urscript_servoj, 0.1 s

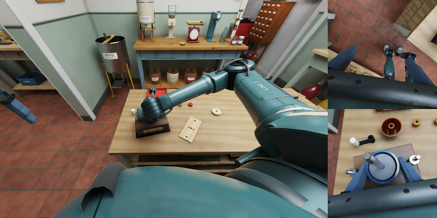R joints 85 34 -104 120 -140 84 104, 472 -113 116, 60 -9 -79, -16 -99 -1, 68. L joints 121 60 -104 106 -72 98 -135, 421 292 300, 0 0 -100, 0 -100 0, 110. Torso joints 403. Base. Head -23 46. Camera 104 -31 532, 64 -27 -72, -39 -92 0
servoj([1.4865, 0.5868, -1.8206, 2.0946, -2.4407, 1.4732, 1.8116]) # right
rq_move(97) # right
servoj([2.1057, 1.0542, -1.8195, 1.8550, -1.2601, 1.7101, -2.3509]) # left
rq_move(0) # left
set_torso([0.403])
set_base([0.000, 0.000, 0.0000])
set_head([-0.3979, 0.7987])

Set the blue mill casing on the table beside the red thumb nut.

servoj([1.4926, 0.5882, -1.8152, 2.0984, -2.4318, 1.4777, 1.8082]) # right
rq_move(123) # right
set_head([-0.3968, 0.7985])
